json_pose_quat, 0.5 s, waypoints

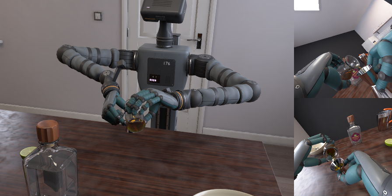R 511 -36 96, 27 79 -54, 95 -33 0, 11, tips 15 28 124, 15 62 126, 7 45 63, -10 43 56, -22 42 51. L 578 -5 152, 62 -57 -54, -38 38 -84, 49, tips 16 -12 124, 21 -76 125, 4 -77 125, -13 -75 122, -28 -72 109. Camera 1306 175 486, -92 -18 -35, -21 98 3
{"right": {"position": [0.511, -0.036, 0.096], "rotation": [0.279, -0.716, -0.509, -0.388], "gripper": 0.011, "thumb": [0.015, 0.028, 0.124], "index": [0.015, 0.062, 0.126], "middle": [0.007, 0.045, 0.063], "ring": [-0.010, 0.043, 0.056], "little": [-0.022, 0.042, 0.051]}, "left": {"position": [0.578, -0.005, 0.152], "rotation": [0.200, -0.343, 0.808, -0.436], "gripper": 0.049, "thumb": [0.016, -0.012, 0.124], "index": [0.021, -0.076, 0.125], "middle": [0.004, -0.077, 0.125], "ring": [-0.013, -0.075, 0.122], "little": [-0.028, -0.072, 0.109]}}

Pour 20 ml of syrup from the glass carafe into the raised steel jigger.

{"right": {"gripper": 0.000, "thumb": [0.016, 0.042, 0.121], "index": [0.018, 0.049, 0.121], "middle": [0.007, 0.044, 0.063], "ring": [-0.010, 0.044, 0.055], "little": [-0.021, 0.041, 0.052]}, "left": {"position": [0.578, -0.006, 0.155], "rotation": [0.212, -0.336, 0.807, -0.438], "gripper": 0.034, "thumb": [0.017, -0.029, 0.122], "index": [0.021, -0.067, 0.124], "middle": [0.004, -0.072, 0.124], "ring": [-0.012, -0.073, 0.122], "little": [-0.028, -0.073, 0.109]}}
